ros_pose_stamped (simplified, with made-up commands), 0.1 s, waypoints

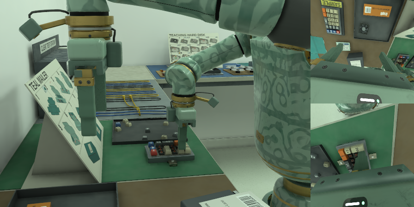R 390 18 44, 2 0 -100, -11 99 0, 0. L 575 385 256, 0 0 -100, 0 -100 0, 110. Base. Camera 495 866 408, -3 -96 -27, -100 3 0
right_pose: {position: {x: 0.3903, y: 0.0182, z: 0.0443}, orientation: {x: -0.054, y: 0.998, z: 0.001, w: 0.008}}
right_gripper: {position: 0.0000}
left_pose: {position: {x: 0.5748, y: 0.3847, z: 0.2562}, orientation: {x: 1.000, y: 0.000, z: 0.000, w: 0.000}}
left_gripper: {position: 0.1100}
base: {forward: 0.0000, left: 0.0000, turn_left: 0.000}

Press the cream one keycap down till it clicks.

right_pose: {position: {x: 0.3901, y: 0.0168, z: 0.0562}, orientation: {x: -0.051, y: 0.999, z: -0.001, w: 0.004}}
left_pose: {position: {x: 0.5754, y: 0.3853, z: 0.2559}, orientation: {x: 1.000, y: 0.000, z: 0.000, w: 0.000}}
base: {forward: -0.0004, left: -0.0006, turn_left: 0.001}
